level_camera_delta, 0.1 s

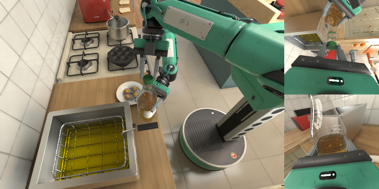R 1 548 331, -60 14 -79, -79 0 61, 79. L 14 376 346, -10 84 -53, 98 -1 -20, 35. Camera 689, -2 82 57, 100 2 0

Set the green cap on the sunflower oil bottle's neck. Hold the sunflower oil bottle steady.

R501498500500500500490 L498506503500499501465
